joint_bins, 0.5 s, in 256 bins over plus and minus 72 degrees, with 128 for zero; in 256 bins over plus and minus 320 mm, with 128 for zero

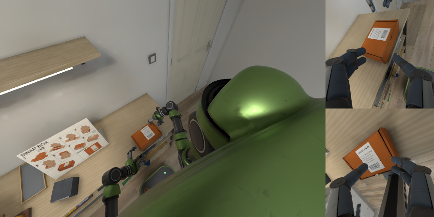R joints 27 -6 103 58 -95 95, 446 -257 960, 14 28 -95, -42 -85 -31, 51, tips 0 -35 146, 12 33 147, -12 33 147. L joints -25 -27 117 43 -80 14, 330 -30 980, 54 -62 -57, -84 -33 -43, 60, tips 0 39 145, 12 -38 146, -12 -38 146. Torso joints 783. Base. Camera 87 -46 1778, 44 -36 -82, -64 -77 0

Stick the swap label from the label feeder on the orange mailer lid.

done
